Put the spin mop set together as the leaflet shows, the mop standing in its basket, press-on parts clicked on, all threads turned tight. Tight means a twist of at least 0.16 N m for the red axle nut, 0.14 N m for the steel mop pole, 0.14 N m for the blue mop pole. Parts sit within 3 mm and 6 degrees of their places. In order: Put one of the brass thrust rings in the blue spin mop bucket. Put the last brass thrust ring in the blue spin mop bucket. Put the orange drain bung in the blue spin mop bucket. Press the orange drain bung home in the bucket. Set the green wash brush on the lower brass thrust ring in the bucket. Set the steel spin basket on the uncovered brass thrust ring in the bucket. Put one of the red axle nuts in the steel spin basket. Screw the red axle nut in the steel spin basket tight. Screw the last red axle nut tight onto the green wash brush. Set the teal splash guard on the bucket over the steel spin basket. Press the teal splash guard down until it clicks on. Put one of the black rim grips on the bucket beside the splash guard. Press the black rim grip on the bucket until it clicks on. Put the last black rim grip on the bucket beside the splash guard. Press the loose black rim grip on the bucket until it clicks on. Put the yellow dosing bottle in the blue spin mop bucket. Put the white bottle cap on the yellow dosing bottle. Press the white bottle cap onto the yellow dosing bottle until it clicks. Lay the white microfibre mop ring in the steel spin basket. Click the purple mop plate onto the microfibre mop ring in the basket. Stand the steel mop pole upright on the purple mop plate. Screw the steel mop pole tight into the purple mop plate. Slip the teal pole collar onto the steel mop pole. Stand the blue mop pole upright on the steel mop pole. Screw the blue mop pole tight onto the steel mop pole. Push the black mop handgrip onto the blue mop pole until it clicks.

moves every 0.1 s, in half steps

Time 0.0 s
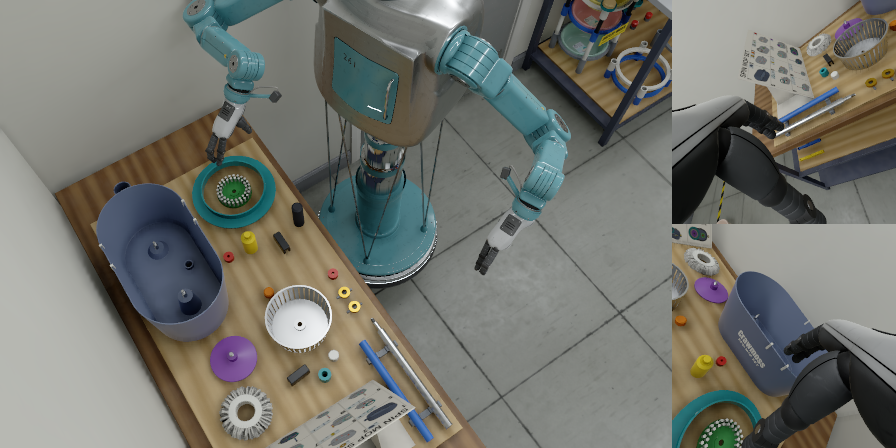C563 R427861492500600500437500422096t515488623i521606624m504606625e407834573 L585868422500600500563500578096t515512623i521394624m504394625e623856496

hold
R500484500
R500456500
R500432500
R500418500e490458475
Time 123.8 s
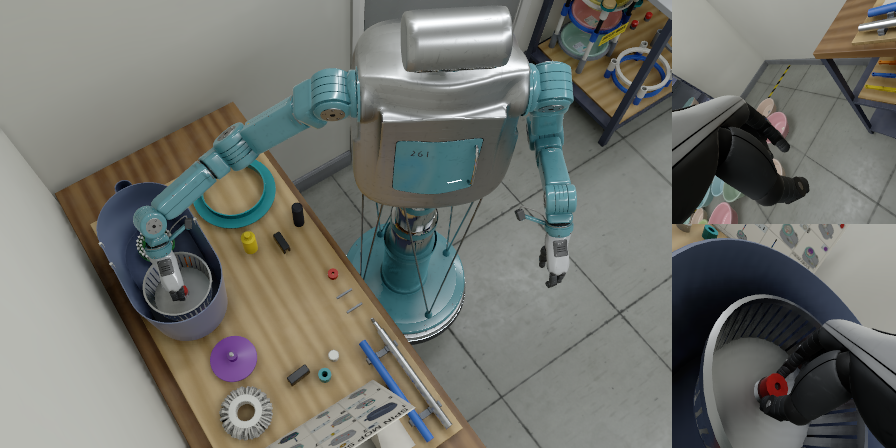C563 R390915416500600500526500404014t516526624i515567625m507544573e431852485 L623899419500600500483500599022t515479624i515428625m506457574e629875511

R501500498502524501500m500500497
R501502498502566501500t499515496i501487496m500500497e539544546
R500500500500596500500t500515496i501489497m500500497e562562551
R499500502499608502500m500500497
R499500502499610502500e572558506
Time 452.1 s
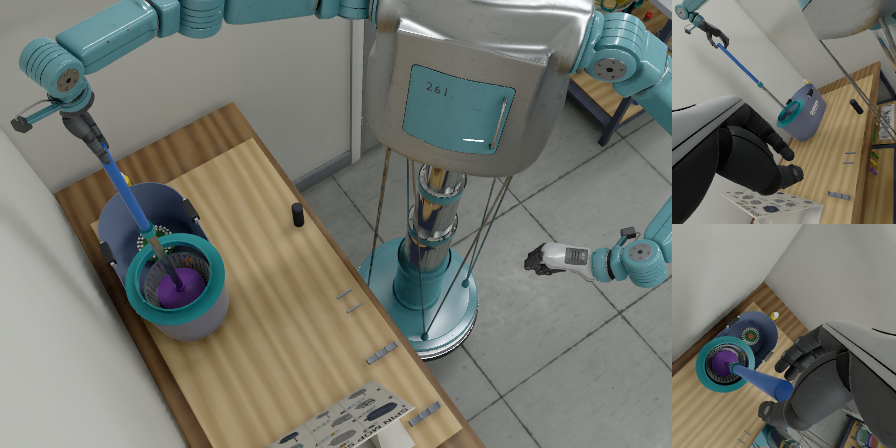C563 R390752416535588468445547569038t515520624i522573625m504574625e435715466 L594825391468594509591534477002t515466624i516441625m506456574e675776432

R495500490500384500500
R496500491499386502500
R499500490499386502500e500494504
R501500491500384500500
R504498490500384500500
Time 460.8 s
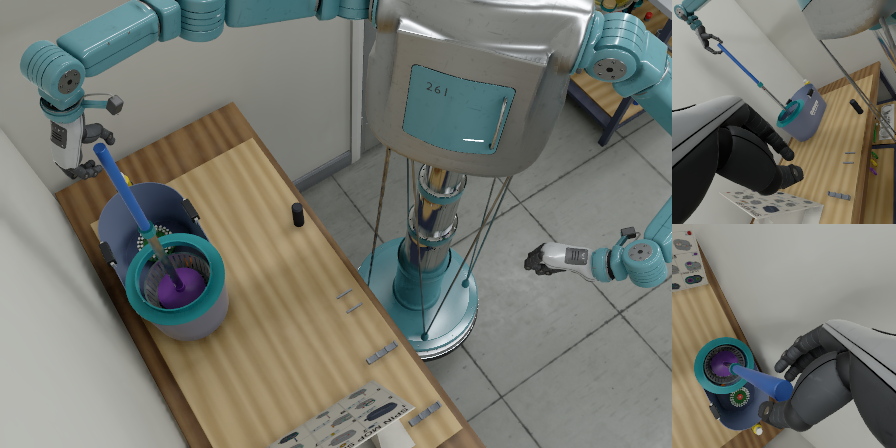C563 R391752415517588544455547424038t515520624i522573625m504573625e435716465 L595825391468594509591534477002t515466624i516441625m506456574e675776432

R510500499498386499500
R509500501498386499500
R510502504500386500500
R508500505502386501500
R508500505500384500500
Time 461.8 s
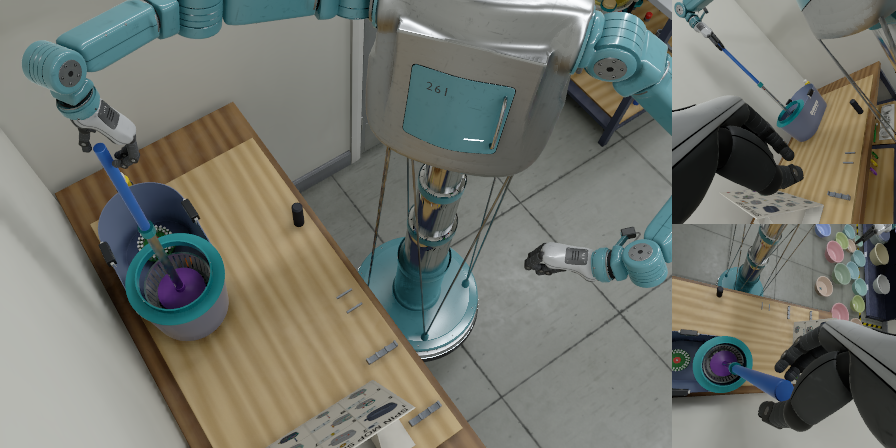C563 R391752416454588491589546500038t515520624i522573625m504573625e434717468 L595825391468594509591534477002t515466624i516441625m506456574e675776432

R495502508502384501500t500503501i499498501m500497500
R496502507502384501500t500508501i499493501m500495500
R494500506500396500500t500510500i500490500m500495500
R496500502500438500500t500505500i500494500m500495500
R500500500500478500500t500504500i500496500m500495500
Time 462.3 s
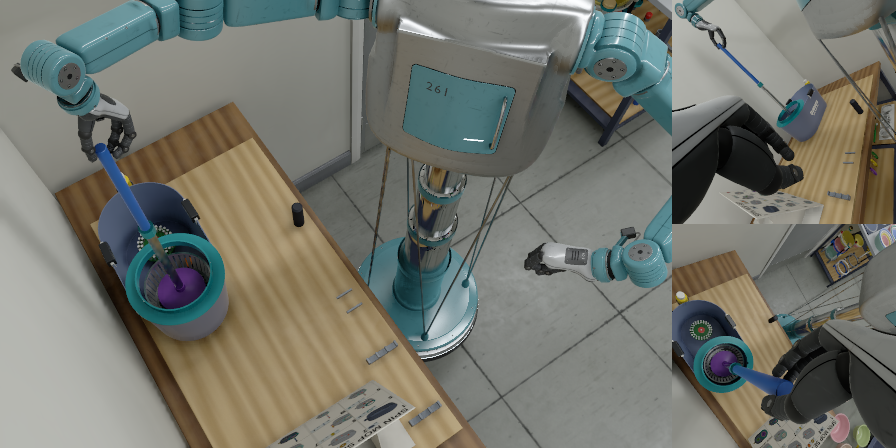C563 R391752416474588461561546564024t515527625i521566626m504567625e434717467 L595825391468594509591534477002t515466624i516441625m506456574e675776432

R500500500t500504499i500496499m500499500
Rt501513496i500491497m500498498
R500500500499506502500t502521493i499486495m500496498
R501504498499522502500t502522492i499485494m500495497
R502506497500544500500i499484495m501493498e502498504
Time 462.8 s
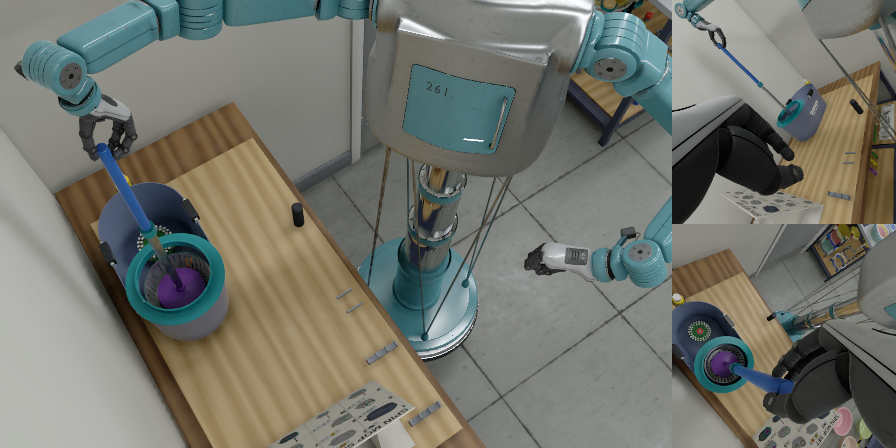C563 R391752416470588464567547558019t515530624i521563625m503565624e434717467 L595825391468594509591534477002t515466624i516441625m506456574e675776432

R503506495500574500500
R504506490499598502500i499485495
R500506488499610502500m500494498
R498506489499612502500
R496508488499612502500e498500503
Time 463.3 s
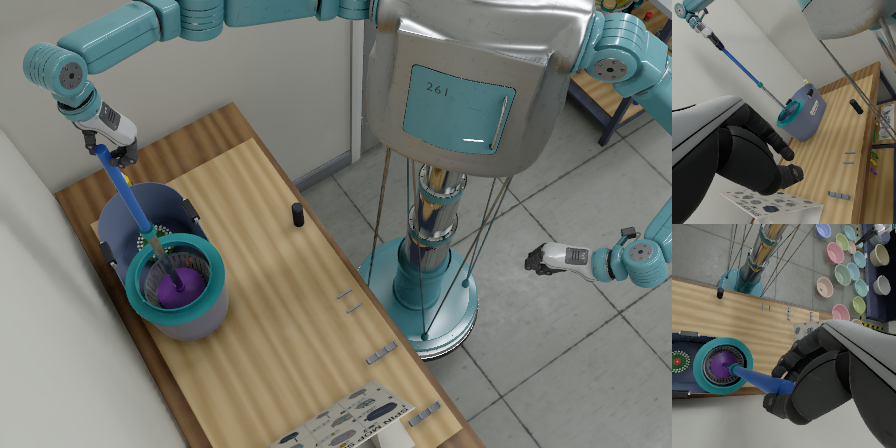C563 R392752416453588502587546483019t515530624i521563625m504564624e434718467 L595825391468594509591534477002t515466624i516441625m506456574e675776432

R495508490499612502500e497498508
R492506490499614502500e497498505
R491508492502614501500
R488508493502612501500
R487508494502612501500
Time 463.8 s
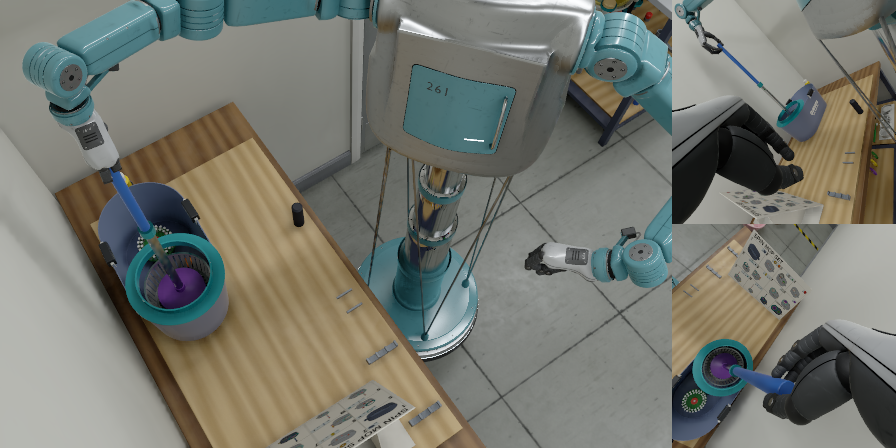C563 R392752415478589540530546416018t515530624i521563625m504564624e434717467 L595825391468594509591534477002t515466624i516441625m506456574e675776432

R486508496502612501500
R487508499502612501500
R486508503503612499500e502494501
R485508505503614499500e503492499
R487508506504614500500
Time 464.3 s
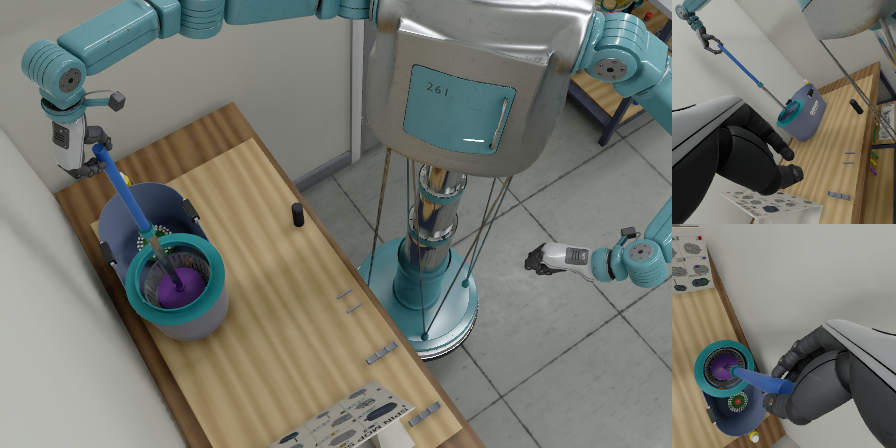C563 R391753415524589539444546430018t515530624i521562625m504564624e435716467 L595825391468594509591534477002t515466624i516441625m506456574e675776432

R491510506503612499500
R492510509503612499500
R493510512504612498500
R495510511502612497500t503522493m501495499
R498510511502612497500e501496498
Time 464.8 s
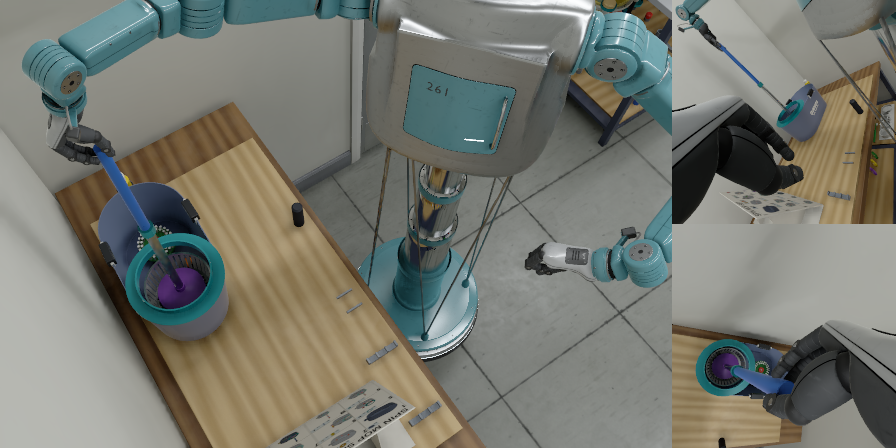C563 R390753415546589500412546511019t515529624i521562625m504564624e435716467 L595825391468594509591534477002t515466624i516441625m506456574e675776432

R500510512502612497500
R504510509502614497500
R504510509499614497500
R505510508499612497500
R507510507499612497500
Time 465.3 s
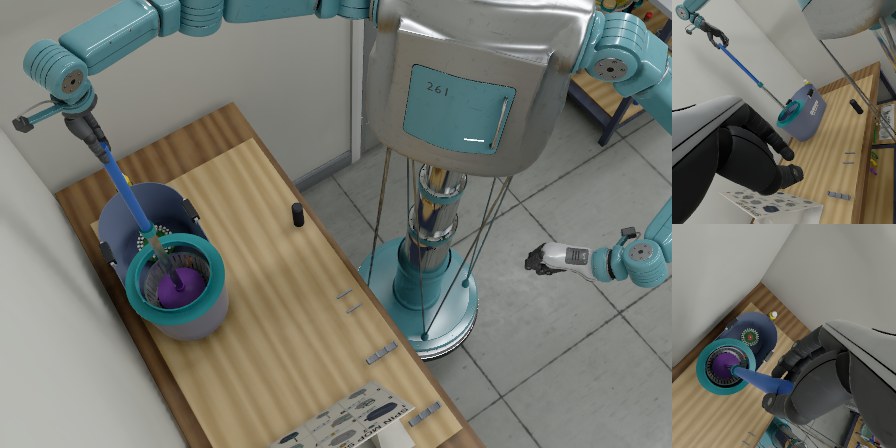C563 R390753416525588460464546581019t516529624i522562625m504564624e434716468 L595825391468594509591534477002t515466624i516441625m506456574e675776432

R508510503499602497500t501516495i499491497m500497499e499502502
R504504500499562497500t500505499i500497499m500499500
R498498499498522496500t500499500i500501500m500501500
R497498498t500498500i500501500m500501500
Rt500498500i500502500m500502500
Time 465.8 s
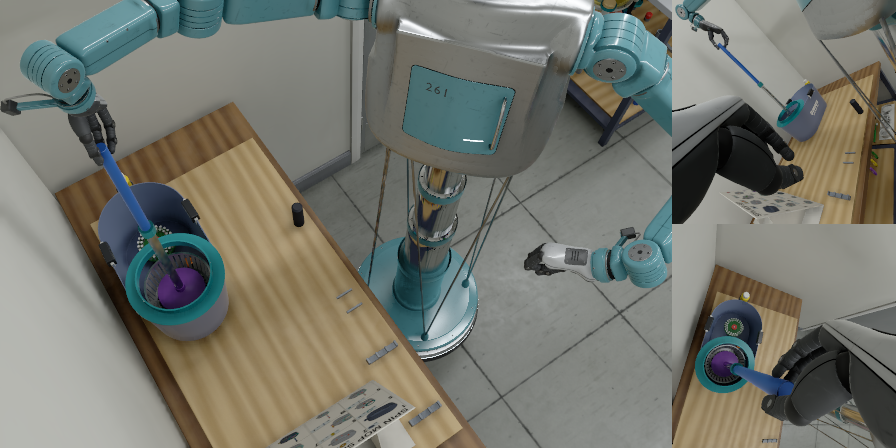C563 R390753416510588454497547588022t515527624i522564625m504565624e435715467 L594825391468594509591534477002t515466624i516441625m506456574e675776432

Rt500498500i500502500m500503500
Rt500494500i500508500m500507500
Ri500508500 L500500500
Rm500505501
hold
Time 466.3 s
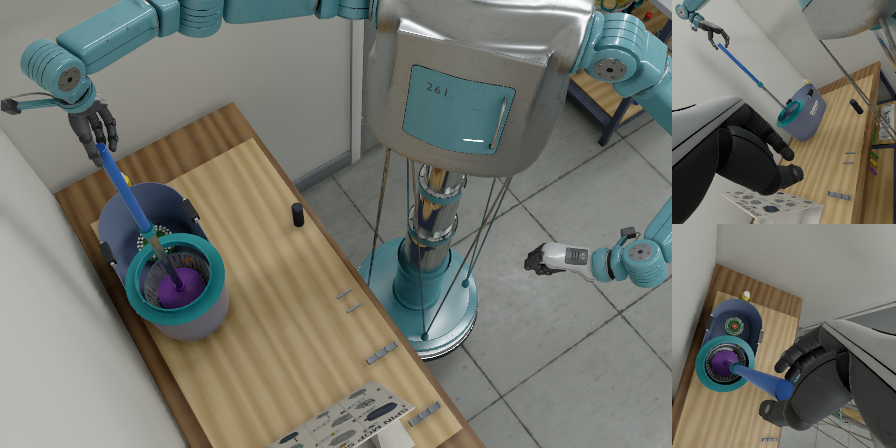C563 R390752416510588453497547588036t515521624i522573625m504572625e435715467 L594825391468594509591534477002t515466624i516441625m506456574e675776432

hold
R498498499502462501500
R497498498502420501500
R493500496500402500500
R492502495500398500500
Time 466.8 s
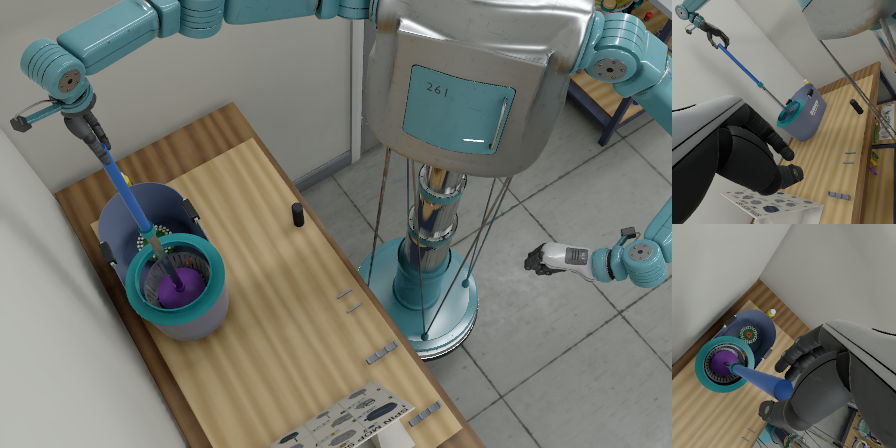C563 R390752416533588466450547573037t515521624i522573625m504573625e435715467 L595825391468594509591534477002t515466624i516441625m506456574e675776432

R493500493499396502500
R496500491500396500500e503494502
R498500492500398500500
R501498491500398500500
R501500491500396500500
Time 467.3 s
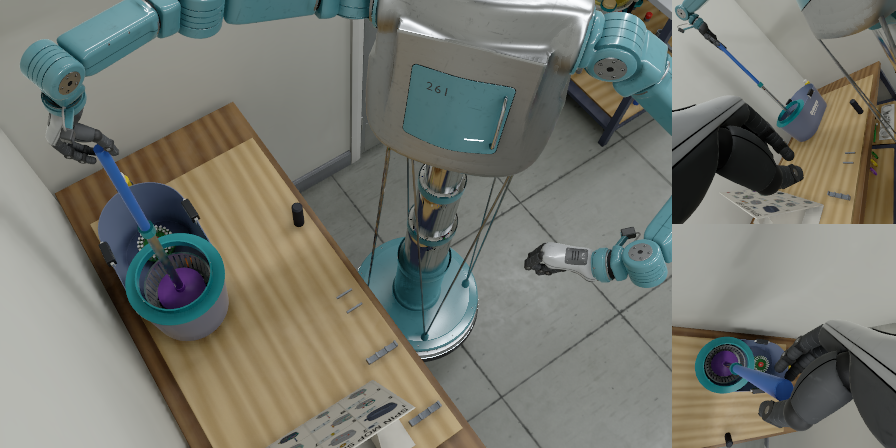C563 R390752415547588507412547502037t515521624i522573625m504573625e435715466 L595825391468594509591534477002t515466624i516441625m506456574e675776432

R503500492500396500500t500502500i499499500m500497500
R504500493500398500500t500505500i499493500m500492500
R506500494500404500500i500490500m500495500
R505500496500438500500i500496500m500495500
Rt500503500i500496500m500496500
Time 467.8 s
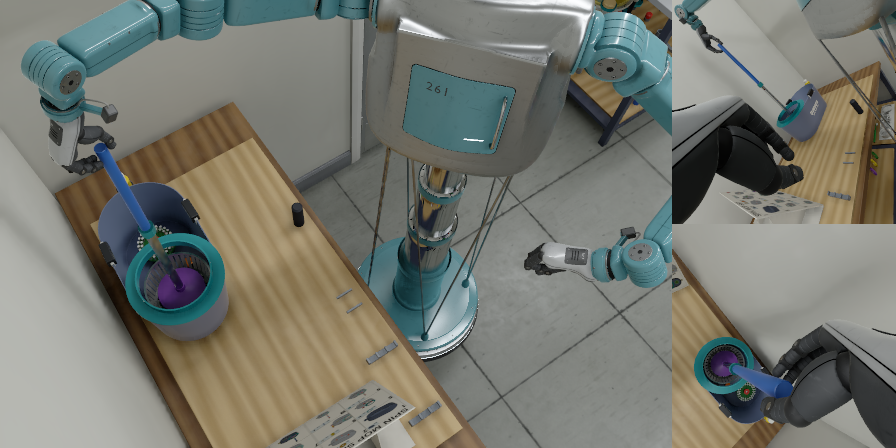C563 R391752415529588537434547441025t515525624i521566625m504566625e435716466 L594825391468594509591534477002t515466624i516441625m506456574e675776432

Rt500503500
Rt500503500i500497500
R500502500500504500500
R499504502500520500500t501509498i500495498m501498499
R496508502500542500500t501515496i499491497m501496498e501498503
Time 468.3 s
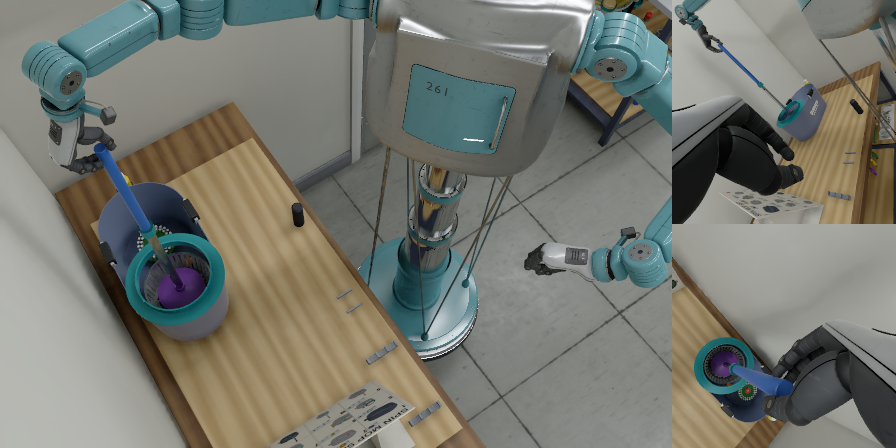C563 R391753415533588534428547448021t515527624i521564625m504563625e435716466 L595825391468594509591534477002t515466624i516441625m506456574e675776432

R494508506500572500500t502516495i499491497e501496503
R495506508500598500500t502518494i499491497m500495498e500496504
R496506510498612499500t502519494i500489497m500494498
R498508511499614497500t502520494
R500508512501614498500i499488496
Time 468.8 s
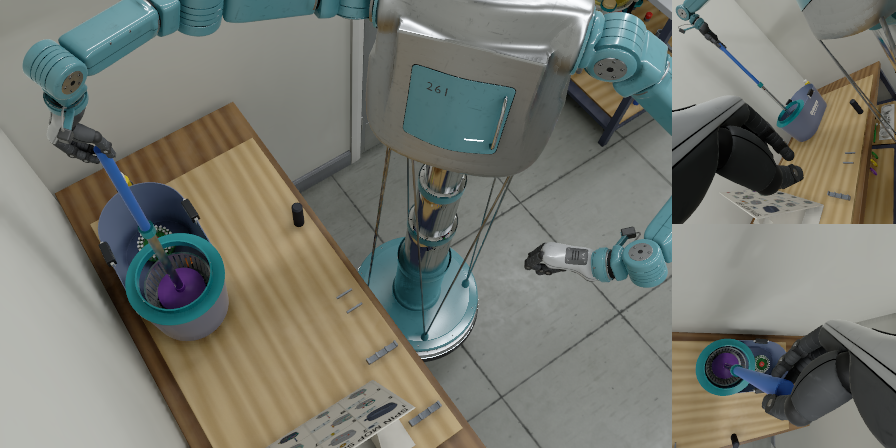C563 R390753416546589493415546525019t515528624i522563625m504562624e434715468 L595825391468594509591534477002t515466624i516441625m506456574e675776432

R502508511502616497500
R504510509499616497500
R505510508499614497500e499500502
R507510507499614497500e498498503
R507510504499608497500t501516496i500492498m501496499
